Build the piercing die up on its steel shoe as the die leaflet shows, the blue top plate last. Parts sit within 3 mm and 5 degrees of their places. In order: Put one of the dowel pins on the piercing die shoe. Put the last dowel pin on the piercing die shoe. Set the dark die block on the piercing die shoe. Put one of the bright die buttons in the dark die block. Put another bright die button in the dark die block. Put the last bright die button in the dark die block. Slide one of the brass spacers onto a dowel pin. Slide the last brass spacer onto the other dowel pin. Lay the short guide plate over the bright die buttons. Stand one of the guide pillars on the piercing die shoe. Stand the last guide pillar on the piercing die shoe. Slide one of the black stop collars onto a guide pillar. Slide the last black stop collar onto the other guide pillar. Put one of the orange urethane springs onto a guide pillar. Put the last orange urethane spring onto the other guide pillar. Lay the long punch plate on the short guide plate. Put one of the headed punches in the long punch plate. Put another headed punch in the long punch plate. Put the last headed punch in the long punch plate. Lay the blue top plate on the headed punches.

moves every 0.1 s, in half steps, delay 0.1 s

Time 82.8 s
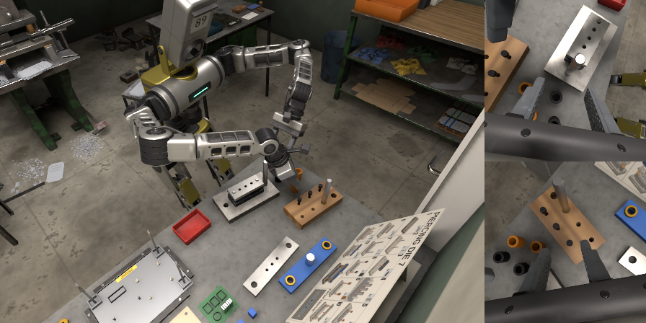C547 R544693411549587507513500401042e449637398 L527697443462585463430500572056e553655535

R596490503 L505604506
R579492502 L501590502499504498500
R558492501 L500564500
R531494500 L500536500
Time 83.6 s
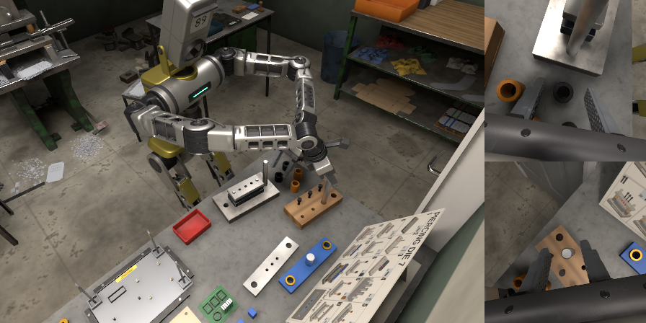C547 R566690412549587506513500401042e467643411 L528721445457585468440500580056e553666534

R497512500
R498528501
R500538500
R500540500
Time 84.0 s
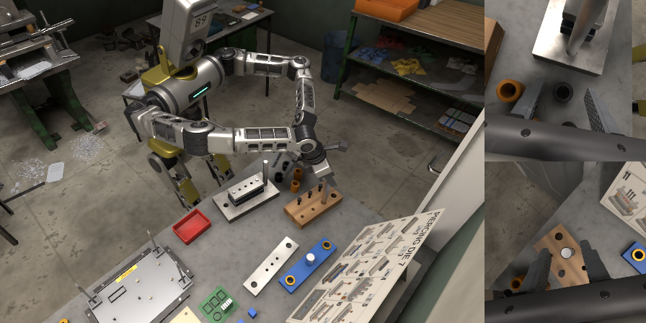C547 R566695412549587506513500401042e467645410 L528720445458585468440500580056e553665534

R499540498
R500540500
R500532500
R500520500
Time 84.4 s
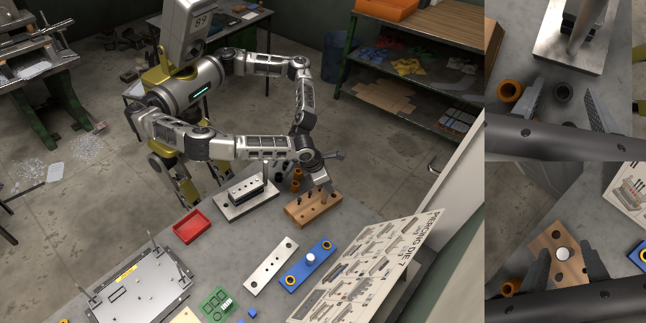C547 R566704412549587506512500401042e467649409 L528720445458585468440500580056e553665534

R500508500
hold
hold
R500500500500502500466
hold
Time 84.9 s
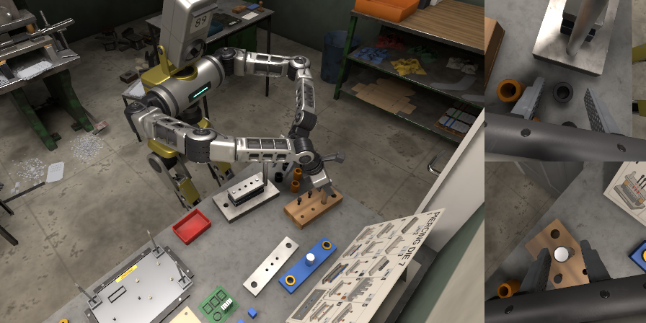C547 R566705412549587506512500401042e467650409 L528720445458585468440500580056e553665534

hold
hold
R500494500
R500478500
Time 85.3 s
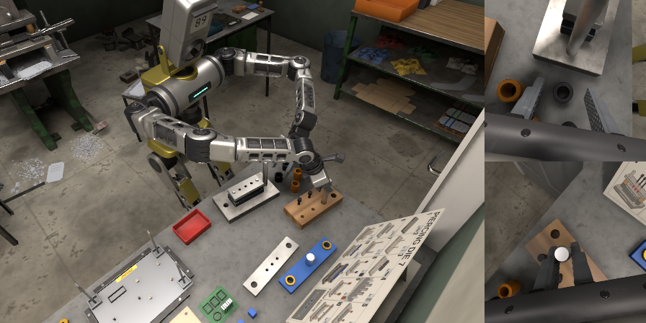C547 R566705412549587506512500401017e467650409 L528720445458585468440500580056e553665534

R500458500
R500440500
R493430501500498497500
R474416501500494497500e470448486
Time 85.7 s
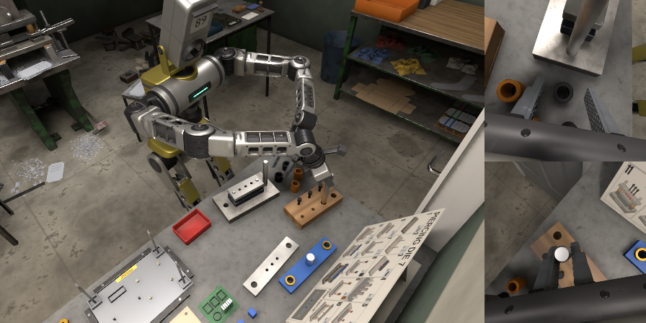C547 R565693412550586506512500401017e466644409 L528720445457585468440500580056e553665534

R448416499500490500500
R419438500500486500500
R400464502500482500500
R389478501501482502500
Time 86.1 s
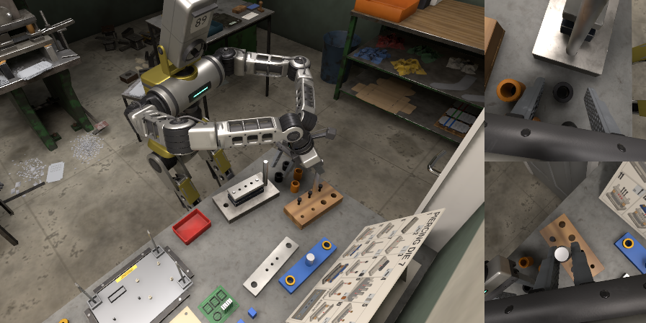C547 R550680412550586510522499402017e450634400 L528720445457585468440500580056e553665534

R388482503501480502500
R388484503500480500500
R389484501500480500500
R388482503501480502500
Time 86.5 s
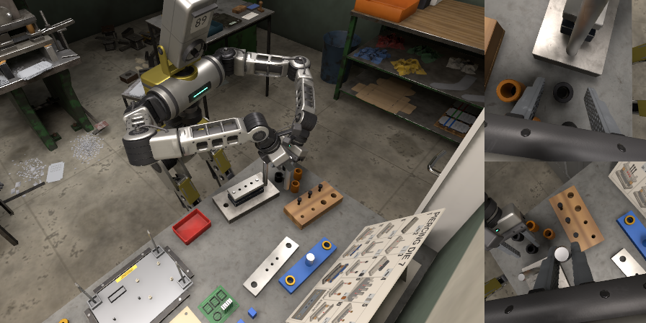C547 R525676412548586517535499406017e428633390 L528720445457585468440500580056e553665534

R388484503501480502500
R388484503500480500500e400514487
R386484501501480502500e401518494
R386486501501480502500e405528498
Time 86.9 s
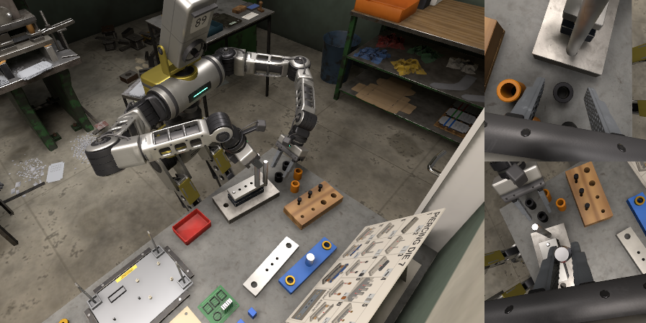C547 R501673413544586524549500413017e406637387 L528720445457585468440500580056e553665534

R392498502500480500500e409536503
R408530502500482500500
R430564501501486502500
R462592501
